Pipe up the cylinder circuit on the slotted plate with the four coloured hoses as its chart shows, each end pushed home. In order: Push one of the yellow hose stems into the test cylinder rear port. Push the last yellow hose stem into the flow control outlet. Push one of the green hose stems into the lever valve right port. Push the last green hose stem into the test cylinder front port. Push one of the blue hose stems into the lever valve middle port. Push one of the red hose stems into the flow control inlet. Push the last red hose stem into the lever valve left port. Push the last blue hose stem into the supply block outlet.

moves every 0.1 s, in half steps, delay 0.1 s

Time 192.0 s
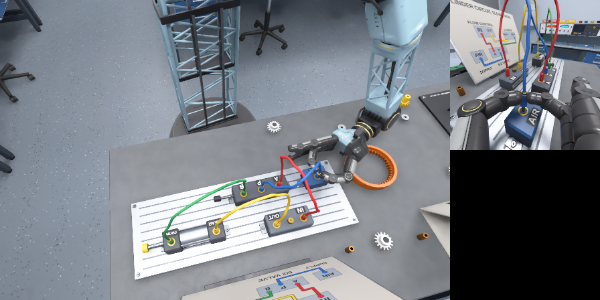C560 R565675330425521437436500577004t500484658i530602674m500511660r470595676e570556379

R510506510
R507506507500500500500
hold
hold
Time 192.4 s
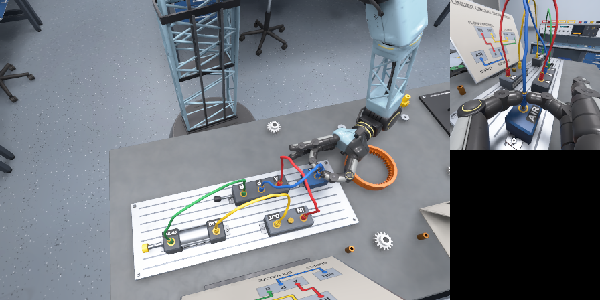C560 R566676331425520437436500577004t500484658i530602674m500511660r470595676e571557380

R507506507
hold
R510506508
hold
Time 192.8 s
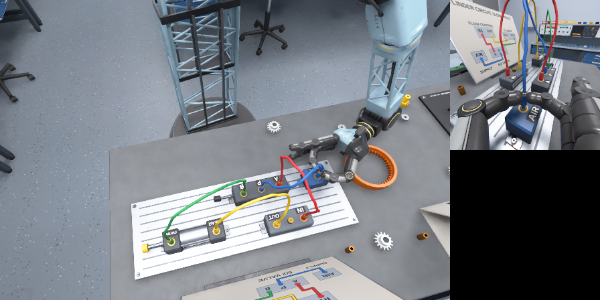C560 R566676331425520437436500577004t500484658i530602674m500511660r470595676e571557380

R510506508
R507506507
hold
hold
